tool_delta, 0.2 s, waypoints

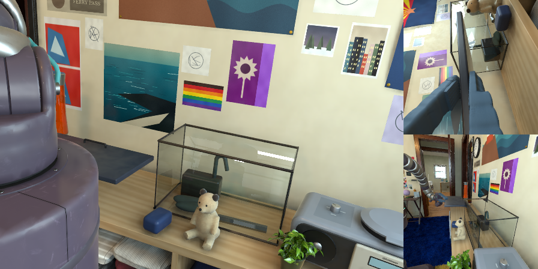R -351 400 816, 94 1 34, -1 100 -2, 15. Camera 557, 3 31 95, 99 -10 0

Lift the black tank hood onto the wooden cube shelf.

R499519500500499501485
